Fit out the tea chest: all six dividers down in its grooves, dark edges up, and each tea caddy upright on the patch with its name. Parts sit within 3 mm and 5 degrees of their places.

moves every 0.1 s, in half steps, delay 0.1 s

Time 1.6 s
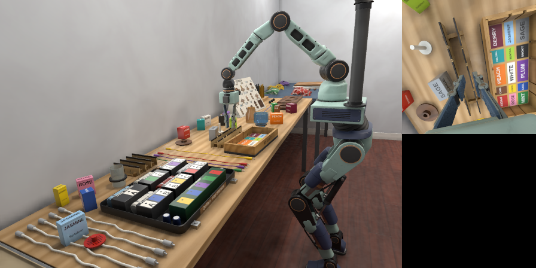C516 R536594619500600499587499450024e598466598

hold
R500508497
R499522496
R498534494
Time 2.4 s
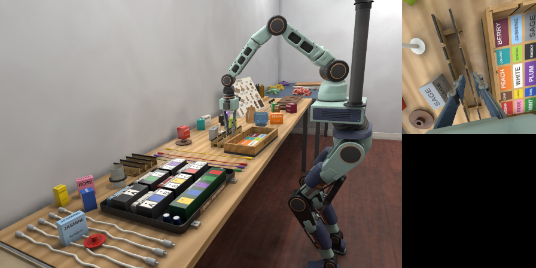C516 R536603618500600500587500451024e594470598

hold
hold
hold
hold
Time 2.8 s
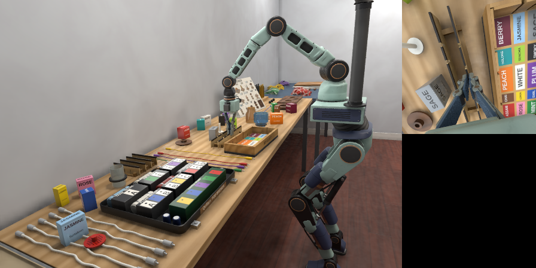C516 R536605618500600501587501451003e593471598

hold
R500490500
R500476500
R500448500
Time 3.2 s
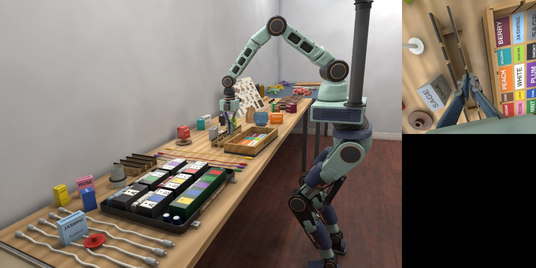C516 R536604618499600501587501451003e594471598

R500418500
R508410494499502498500
R518420484
R539448465
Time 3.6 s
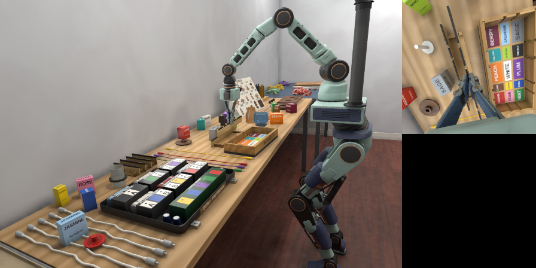C516 R538587617499600500587501450003e601463596

R561476444500502500500
R578494430500504500500
R586500424500504497500
R586512424500504497500
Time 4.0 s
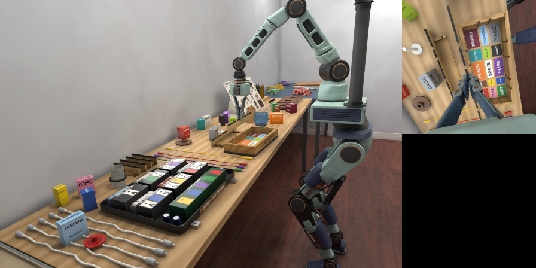C516 R551582604499600500586501448003e613453590

R581526430499504498500
R561534447
R539536465499502498500
R519528482
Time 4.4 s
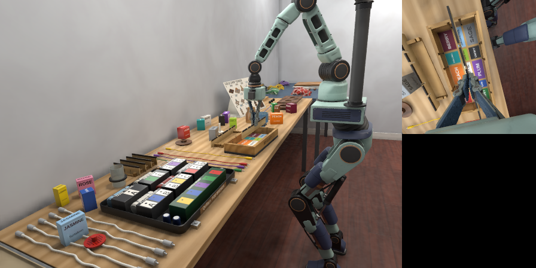C516 R567588591499600501584501446003e621449585

hold
R502502499
hold
hold
R501508502
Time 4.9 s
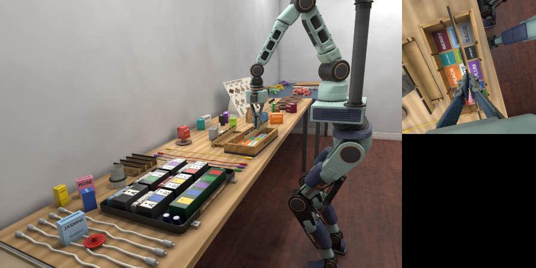C516 R568591590500600500584500446003e619450583

R500520503500502500500
R498532501
R499536498
R500540500
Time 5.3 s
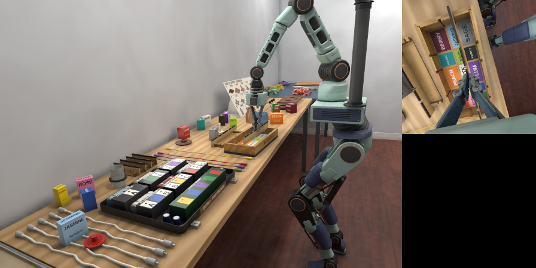C516 R568595590500600500584500445003e616451583

R500540500
R500532500
R500520500498500501510
R500510500
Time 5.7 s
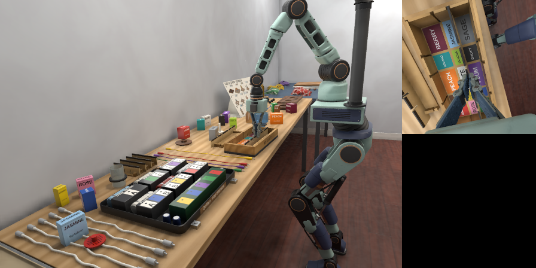C516 R568603590500600500584500445003e610456583

R500506500500500500500
hold
hold
R500488500
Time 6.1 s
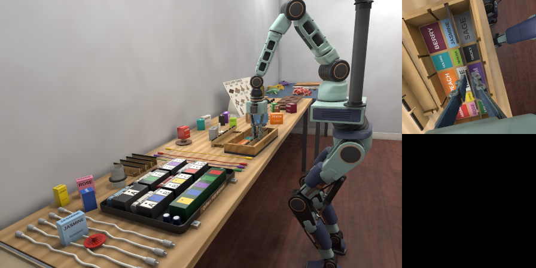C516 R568604590500600500584500445016e608457584

R500470500500500500508
R496446505
R492426513
R477434533
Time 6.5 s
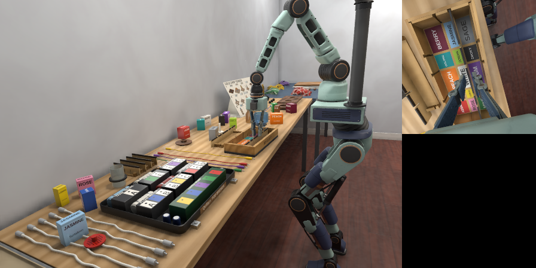C516 R568600590500600500584500445020e613453584

R458462559500498500500
R439486583500496500500
R429496600500496500500
R426500604500496500500
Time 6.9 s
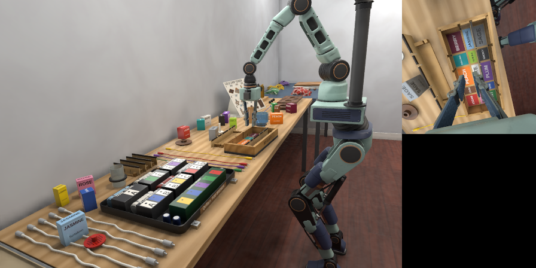C516 R559588602499600500585500447024e615452589

R425502605500496500500
R427504601
R432510595501496502500
R447520574
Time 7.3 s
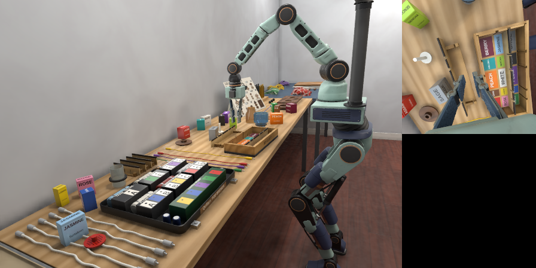C516 R543588624500600499586499449024e604460599

R464530550
R481526526
R493514507
hold
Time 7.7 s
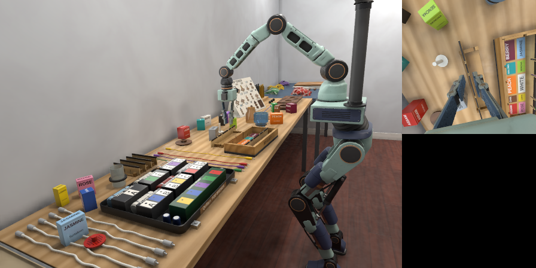C516 R535594636500600499587499450024e596469606

hold
R500502500
R502514499502498499500
R500528497
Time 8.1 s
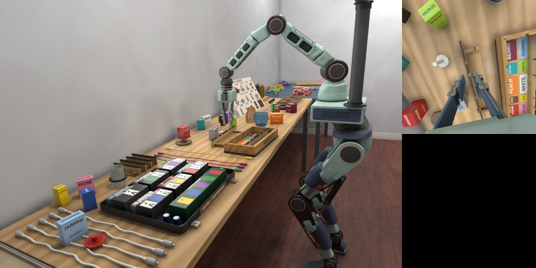C516 R535594636499600500587500450024e596469606

R500538497
R499542498
R500536500
R500526500501500502476
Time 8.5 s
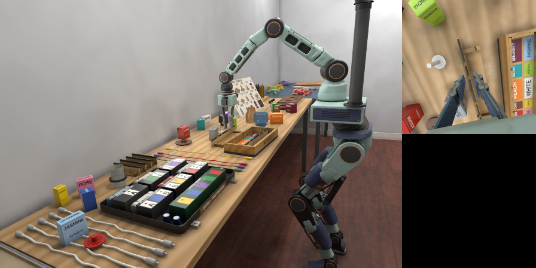C516 R535602636500600500587500451024e593473606

R500514500
hold
hold
hold
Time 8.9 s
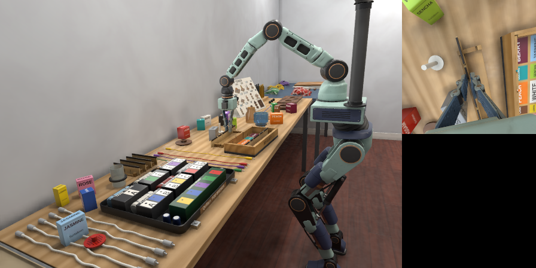C516 R535605636500600501587501451004e592475607

hold
R500496500
R500480500
R500460500
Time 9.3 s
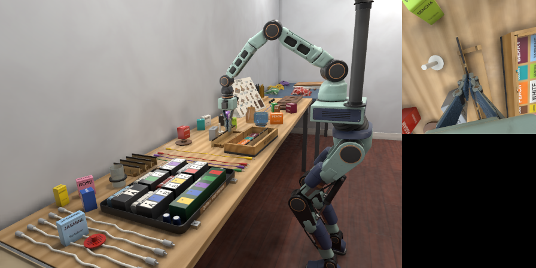C516 R535605636500600501587501451003e592475606

R500426500
R502402499499494498500
R506406488499478498500
R509426474500460500500
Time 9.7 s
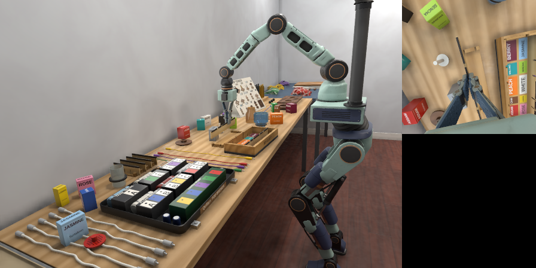C516 R535591636499600501588501452003e598467605

R513460456502432499500e537466501
R517486444500410497500
R520500439499400498500
R522500435499394498500
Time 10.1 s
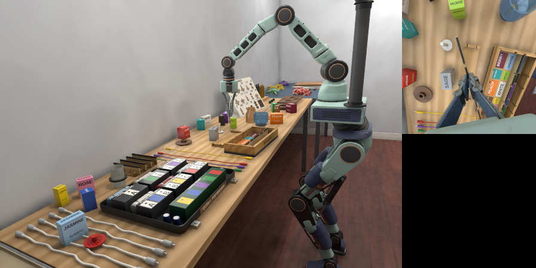C516 R538580627500600501600500498003e606459604

R522498435500392500500
R521500433500392500500
R521500433499392498500
R524500434499390498500
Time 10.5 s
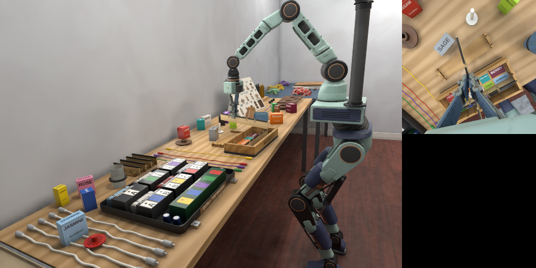C516 R542580615499600500577500564003e611455604

R523500432499390498500
R521500433500392500500
R520500434500392500500
R522502435499392498500
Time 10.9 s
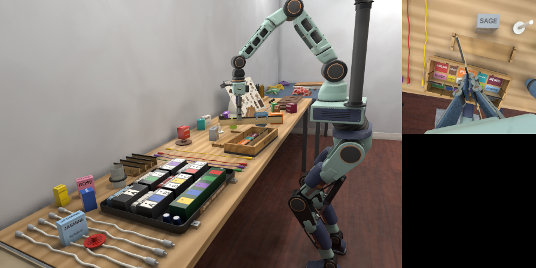C516 R547580598499600500495500600003e614453604

R520514439499400498500
R518528446500412500500
R514536461500434500500
R510538476500460500500
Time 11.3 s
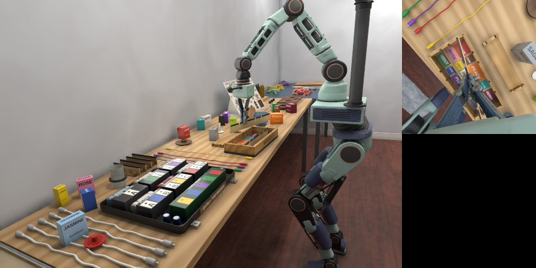C516 R552583585500600499428500569003e613454605

R504524488500482500500
hold
hold
hold
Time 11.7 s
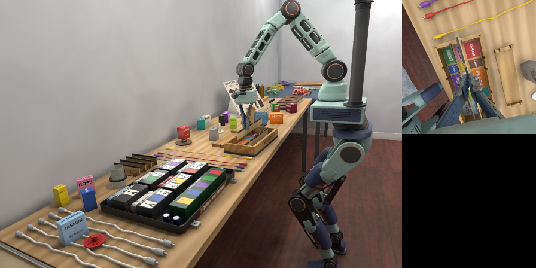C516 R553588582500600500416500554003e610456605

R500514503
R501526504502502499500
R500532503
R500534500502500499500
